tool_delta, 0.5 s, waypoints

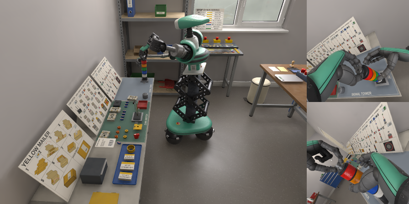R -116 748 1877, 44 2 -90, -90 0 -44, 70, tips 15 5 125, 21 89 125, 4 90 125, -12 90 121, -28 92 108. L -101 681 1852, 0 100 0, 98 0 21, 16, tips 15 -32 124, 24 -63 125, 6 -63 124, -9 -40 59, -21 -40 53. Base. Camera 942, -1 55 84, 100 1 0

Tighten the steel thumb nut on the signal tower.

R501497557521500500489t500508500i500493500m500496500r500494500l501494501 L498500500499500628485t501486495i498509497m500505498r500499499l500500499 B500500500
